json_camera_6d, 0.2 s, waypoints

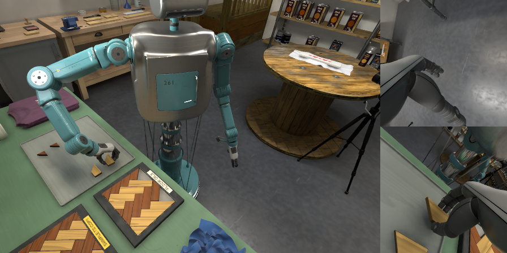R -399 165 1031, -7 75 66, 72 -42 55, 32, tips 15 24 124, 24 71 125, 7 71 125. L 285 218 1454, 7 43 90, -26 -86 43, 96, tips 15 12 123, 21 -106 124, 4 -106 125. Base. Camera 1680, 7 -75 -66
{"right": {"position": [-0.399, 0.165, 1.031], "rotation": [-0.690, -0.516, 0.508, 0.721, -0.419, 0.553], "gripper": 0.032, "thumb": [0.015, 0.024, 0.124], "index": [0.024, 0.071, 0.125], "middle": [0.007, 0.071, 0.125]}, "left": {"position": [0.285, 0.218, 1.454], "rotation": [-0.962, 0.267, -0.056, -0.265, -0.864, 0.429], "gripper": 0.096, "thumb": [0.015, 0.012, 0.123], "index": [0.021, -0.106, 0.124], "middle": [0.004, -0.106, 0.125]}, "base": [0.000, 0.000, 0.000]}

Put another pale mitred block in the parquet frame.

{"right": {"position": [-0.367, 0.167, 1.007], "rotation": [-0.496, -0.597, 0.630, 0.866, -0.288, 0.409], "gripper": 0.017, "thumb": [0.015, 0.029, 0.123], "index": [0.023, 0.070, 0.125], "middle": [0.006, 0.068, 0.125]}, "left": {"position": [0.285, 0.218, 1.454], "rotation": [-0.962, 0.267, -0.056, -0.265, -0.864, 0.429], "gripper": 0.096, "thumb": [0.015, 0.012, 0.123], "index": [0.021, -0.106, 0.124], "middle": [0.004, -0.106, 0.125]}, "base": [0.000, 0.000, 0.000]}
